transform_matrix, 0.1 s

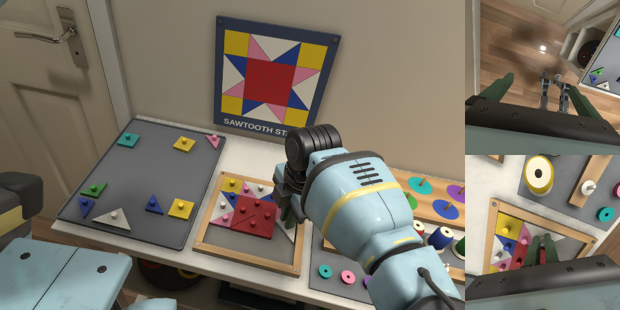R 420 -477 30, 0 0 -100, -87 -49 0, 10. L 421 223 241, 0 0 -100, 0 -100 0, 110. Camera 29 -382 579, 71 6 -70, 14 -99 6
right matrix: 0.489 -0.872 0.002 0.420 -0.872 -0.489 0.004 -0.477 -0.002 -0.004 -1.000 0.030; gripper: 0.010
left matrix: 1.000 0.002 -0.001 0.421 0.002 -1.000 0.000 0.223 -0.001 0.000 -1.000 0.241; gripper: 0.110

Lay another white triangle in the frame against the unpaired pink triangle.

right matrix: 0.489 -0.872 0.002 0.420 -0.872 -0.489 0.004 -0.477 -0.003 -0.004 -1.000 0.030; gripper: 0.023
left matrix: 1.000 0.000 -0.001 0.421 0.000 -1.000 0.000 0.223 -0.001 0.000 -1.000 0.241
